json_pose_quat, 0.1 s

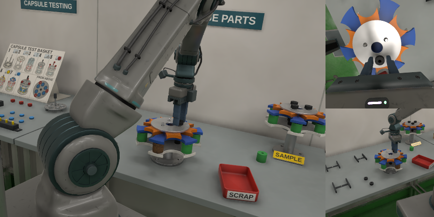R 566 61 155, 0 1 -100, 100 -1 0, 36. Base. Camera -242 -330 476, 83 47 -30, 52 -85 8
{"arm": {"position": [0.566, 0.061, 0.155], "rotation": [0.002, -0.711, -0.703, -0.004], "gripper": 0.036}, "base": [0.000, 0.000, 0.000]}

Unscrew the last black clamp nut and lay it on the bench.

{"arm": {"position": [0.566, 0.062, 0.155], "rotation": [0.001, -0.871, -0.492, -0.005]}}
